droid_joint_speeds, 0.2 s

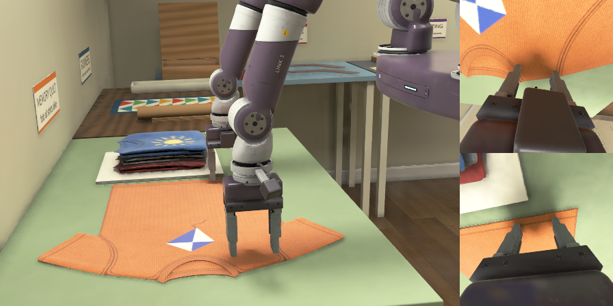R joints 3 52 34 71 0 23 -93, 482 -210 23, -1 0 -100, -100 0 1, 62. L joints 4 59 15 85 -1 20 -93, 485 216 30, -1 0 -100, -100 0 1, 62. Torso joints 805. Base. Camera 620 1111 456, -11 -96 -27, -99 12 -3

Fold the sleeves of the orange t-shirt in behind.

[0.01, 0.13, -0.01, -0.09, 0.00, -0.03, -0.01, 0.34, 0.00, 0.04, 0.01, -0.03, 0.10, -0.04, -0.14, 0.34, 0.000, 0.000, 0.000, 0.00]
